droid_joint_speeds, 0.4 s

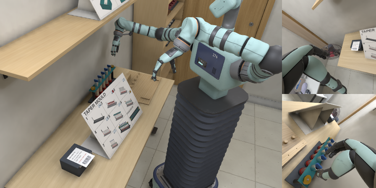R joints -11 65 34 72 129 -104 -40, 294 -636 250, 8 -3 -100, 77 64 4, 45, tips 12 10 105, 20 68 105, 5 68 106. L joints 123 64 -86 108 122 -95 100, 439 113 551, 0 0 -100, -100 0 0, 81, tips 13 10 103, 18 -89 104, 3 -90 105. Torso joints 430. Base. Camera 949 743 1067, -43 -67 -61, -86 51 5

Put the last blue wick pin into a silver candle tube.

done
